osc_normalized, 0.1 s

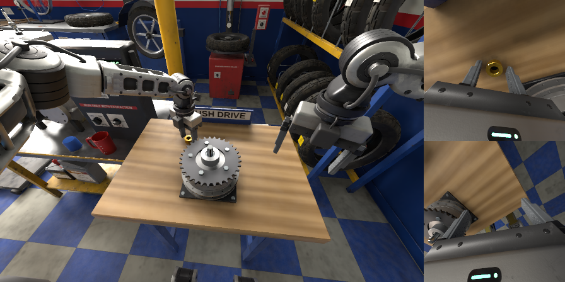R 364 -178 152, 0 0 -100, -40 -91 0, 110. L 534 146 17, 0 0 -100, -55 -83 0, 52. Base. Head 6 45. Camera 121 9 428, 70 8 -71, 11 -99 0

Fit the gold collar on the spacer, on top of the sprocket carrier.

[0.000, 0.000, 0.000, 0.000, 0.000, 0.000, -1.00, -0.001, -0.002, -0.001, 0.000, 0.000, 0.000, 0.66, 0.000, 0.000, 0.000, 0.000, 0.000]
